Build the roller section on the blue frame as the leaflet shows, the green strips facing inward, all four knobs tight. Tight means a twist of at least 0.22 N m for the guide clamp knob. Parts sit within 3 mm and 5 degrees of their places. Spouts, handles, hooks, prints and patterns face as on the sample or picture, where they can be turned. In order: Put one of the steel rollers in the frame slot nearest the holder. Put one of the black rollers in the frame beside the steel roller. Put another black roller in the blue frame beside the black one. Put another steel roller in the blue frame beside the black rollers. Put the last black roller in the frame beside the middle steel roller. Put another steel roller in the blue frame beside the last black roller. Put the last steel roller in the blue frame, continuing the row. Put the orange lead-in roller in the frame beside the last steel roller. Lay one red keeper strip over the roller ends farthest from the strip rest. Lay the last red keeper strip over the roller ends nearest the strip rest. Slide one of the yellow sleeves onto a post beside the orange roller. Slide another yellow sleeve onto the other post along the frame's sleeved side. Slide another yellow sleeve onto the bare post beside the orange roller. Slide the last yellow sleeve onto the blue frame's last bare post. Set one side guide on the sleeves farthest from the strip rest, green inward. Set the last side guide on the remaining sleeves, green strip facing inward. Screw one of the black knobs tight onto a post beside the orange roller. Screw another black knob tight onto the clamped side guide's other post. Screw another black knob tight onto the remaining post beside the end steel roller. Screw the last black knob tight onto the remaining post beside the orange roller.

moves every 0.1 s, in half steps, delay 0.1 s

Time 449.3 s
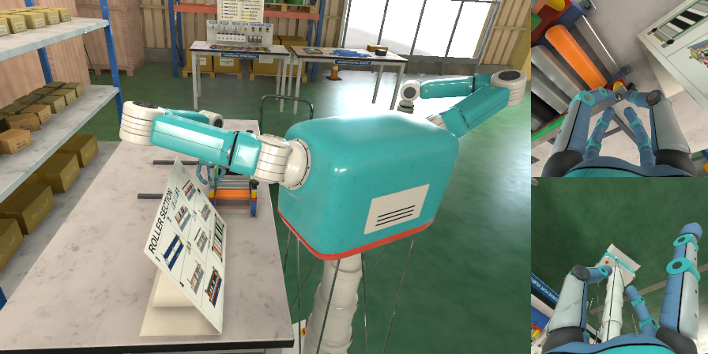C529 R640630563500600500534500406032t500477623i592500612m500523623r406500611e700561525 L463651508501600500528500404023t500519623i518500623m500482623r482500623e433576446

L501498499
hold
L501498499
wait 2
L501498499500498500500t500508500i508500500m500492500r491500500
L501498499500496500500
L500498500500496500500e500494500
L500498500500488500500i504500500e500496500
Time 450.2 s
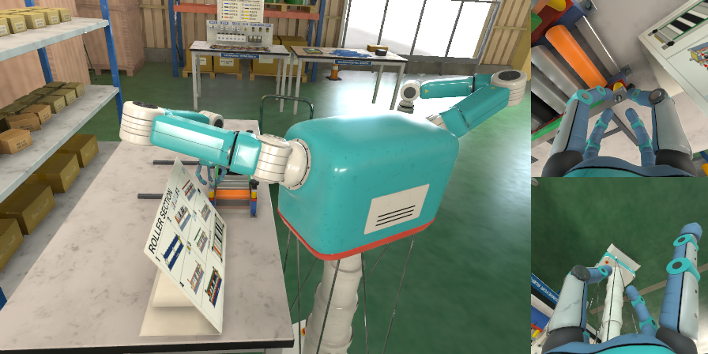C529 R640630563500600500534500406032t500477623i592500612m500523623r406500611e700561525 L464651507501600500529500404033t500524623i523500623m500477623r477500623e433576446

L500498500500452500500r499500500
L500500497500414500500
L500498497500394500500e501496501
L501498499500390500500
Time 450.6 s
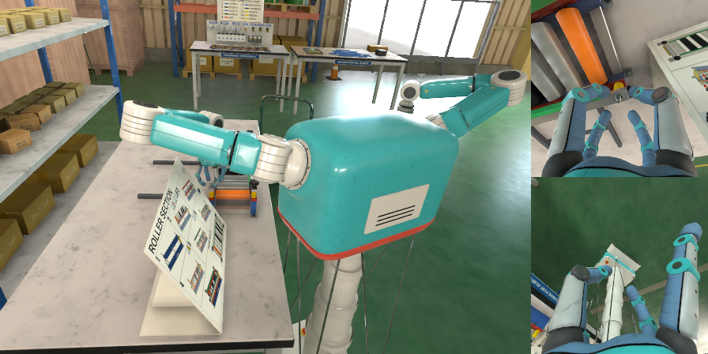C529 R640630563500600500534500406032t500477623i592500612m500523623r406500611e699561525 L463652508501600500559500419039t500527623i527500623m500474623r473500623e433576446

L500496500500388500500
L500498500500388500500
L499498499500388500500e501494501
L501498499500390500500
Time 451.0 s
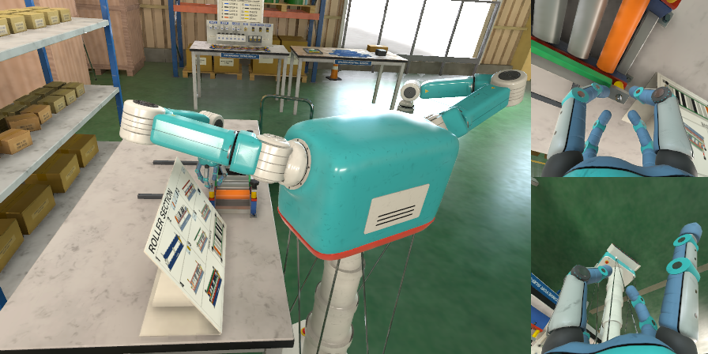C529 R640630563500600500534500406032t500477623i592500612m500523623r406500611e699561525 L463651508500600500599500488039t500527623i527500623m500474623r473500623e433576446

L501496499500390500500
L501496499501390499500
L499498499501388499500
L501498499499388499500e500496500
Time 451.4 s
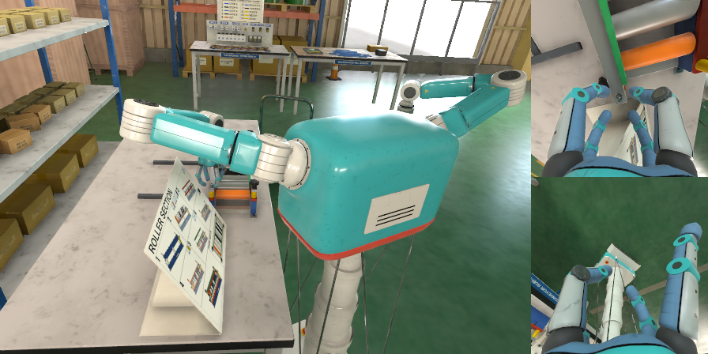C529 R640630563500600500534500406032t500477623i592500612m500523623r406500611e699561525 L463651508500600500577499564039t500527623i527500623m500474623r473500623e433575446

L501498499499390499500
L500498500500390500500
L500498500500390500500e500496500
L501496499500390500500
